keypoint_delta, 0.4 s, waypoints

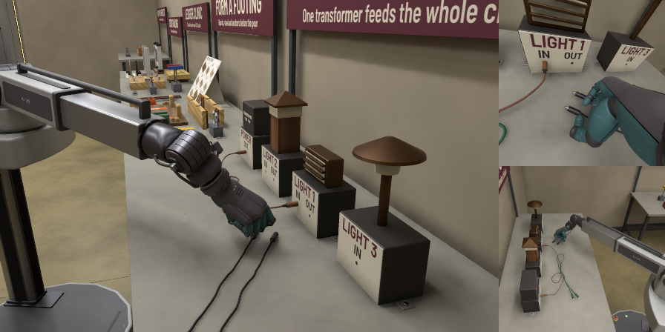R -6 433 836, 3 93 37, 94 10 -33, 7, tips 17 29 104, 18 67 105, 6 36 86, -8 31 78, -18 32 70. Base. Camera 1309, -1 33 95, 100 2 0

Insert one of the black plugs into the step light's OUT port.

R509531507503501499495500503t500499500i500500500m500500500r500500500l501501500 B500500500
